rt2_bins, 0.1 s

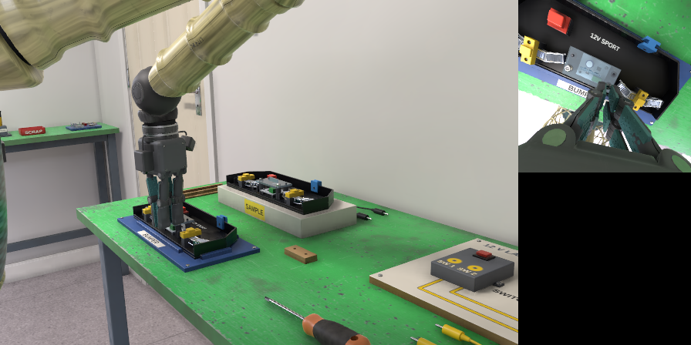R 465 28 57, 0 0 -100, 15 -99 0, 8. Camera 107 -867 350, 52 83 -22, 84 -54 -4

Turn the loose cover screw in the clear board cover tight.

0 128 128 128 127 127 126 204
